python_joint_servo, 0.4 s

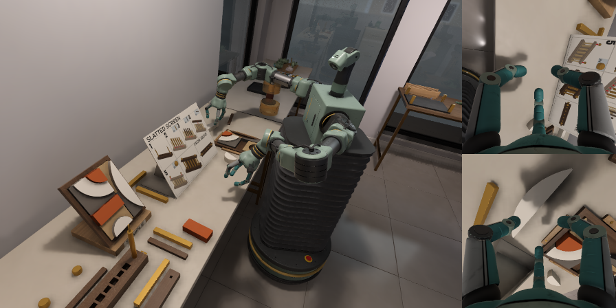R joints 95 39 -101 88 -120 91 38, 594 -242 101, 17 -1 -99, -95 28 -17, 69, tips 0 -42 147, 37 21 147, -37 21 147. L joints 106 61 -120 140 74 -91 -40, 460 297 114, 57 11 -82, 73 39 56, 47, tips 0 31 146, 27 -16 146, -27 -16 146. Torso joints 322. Base. Camera 494 1145 827, -2 -82 -57, -99 -5 11
right.servo_j([1.663, 0.686, -1.758, 1.530, -2.103, 1.588, 0.671])
right.gripper.move(0.069)
right.move_thumb(0.000, -0.042, 0.147)
right.move_index(0.037, 0.021, 0.147)
right.move_middle(-0.037, 0.021, 0.147)
left.servo_j([1.858, 1.067, -2.093, 2.442, 1.284, -1.592, -0.704])
left.gripper.move(0.047)
left.move_thumb(0.000, 0.031, 0.146)
left.move_index(0.027, -0.016, 0.146)
left.move_middle(-0.027, -0.016, 0.146)
torso.move(0.322)
base.move(0.000, 0.000, 0.000)

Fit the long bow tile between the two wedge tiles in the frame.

right.servo_j([1.601, 0.539, -1.786, 1.104, -1.971, 1.684, 0.507])
right.move_thumb(0.000, -0.042, 0.146)
right.move_index(0.037, 0.021, 0.146)
right.move_middle(-0.037, 0.022, 0.147)
left.servo_j([1.859, 1.069, -2.093, 2.446, 1.284, -1.594, -0.701])
left.move_middle(-0.026, -0.016, 0.146)
